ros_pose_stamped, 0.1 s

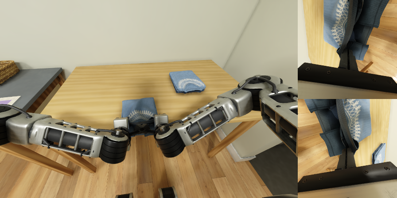R 384 -82 826, 71 -1 -70, 70 -2 71, 2. L 385 60 826, 70 -1 -71, -71 1 -70, 2. Base. Head -7 45. Camera 121 -10 1253, 71 -9 -70, -12 -99 0
right_pose: {position: {x: 0.3839, y: -0.0815, z: 0.8263}, orientation: {x: 0.659, y: 0.646, z: 0.271, w: 0.273}}
right_gripper: {position: 0.0021}
left_pose: {position: {x: 0.3851, y: 0.0600, z: 0.8261}, orientation: {x: -0.649, y: 0.658, z: -0.272, w: 0.267}}
left_gripper: {position: 0.0024}
base: {forward: 0.0000, left: 0.0000, turn_left: 0.000}
head: {pan: -0.122, tilt: 0.779}

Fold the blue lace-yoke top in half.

right_gripper: {position: 0.0000}
left_pose: {position: {x: 0.3862, y: 0.0610, z: 0.8263}, orientation: {x: -0.649, y: 0.658, z: -0.272, w: 0.267}}
left_gripper: {position: 0.0000}
